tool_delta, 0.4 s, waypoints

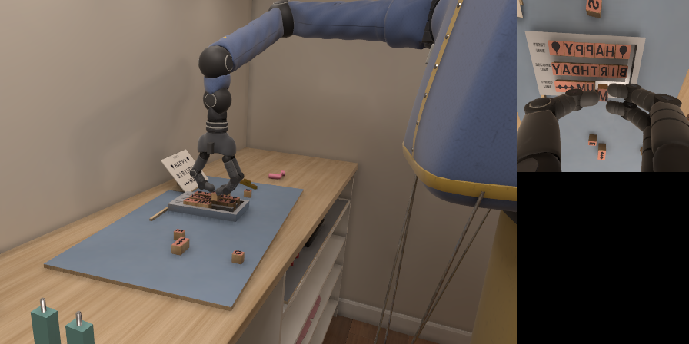R -103 373 1065, 1 100 0, 95 -1 -30, 11, tips 0 -17 158, 15 16 160, -15 16 160. Base. Camera 455, 1 28 96, 100 -5 0

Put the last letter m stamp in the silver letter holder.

R497497507501499501489t500503498i500498499m500498499 B500500500
